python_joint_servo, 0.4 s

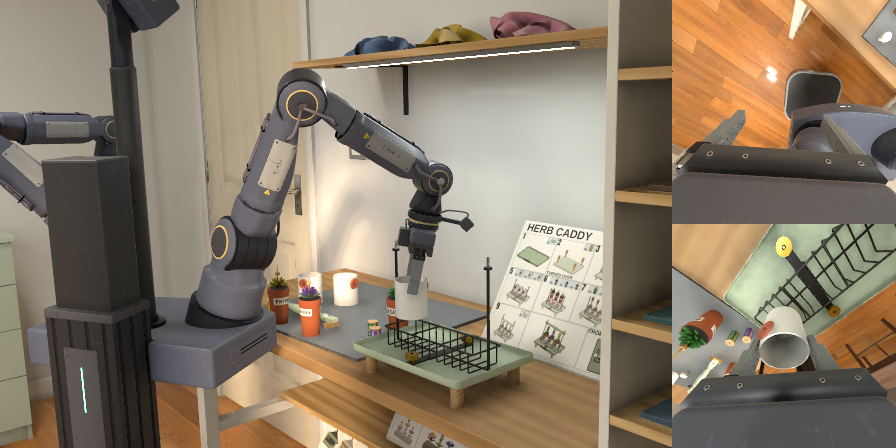R joints -59 -11 -119 102 -19 68 16, 175 -528 181, -7 19 -98, -93 -36 0, 66. L joints -34 -27 -18 127 -27 87 22, 221 269 288, 0 0 -100, 0 -100 0, 110. Torso joints 505. Base. Camera -1239 -980 564, 90 39 -17, 39 -92 -4
right.servo_j([-1.036, -0.185, -2.073, 1.775, -0.325, 1.191, 0.275])
right.gripper.move(0.066)
left.servo_j([-0.598, -0.475, -0.310, 2.209, -0.472, 1.518, 0.385])
left.gripper.move(0.110)
torso.move(0.505)
base.move(0.000, 0.000, 0.000)

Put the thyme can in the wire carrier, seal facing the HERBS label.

right.servo_j([-1.073, -0.244, -2.089, 1.800, -0.385, 1.145, 0.344])
right.gripper.move(0.060)
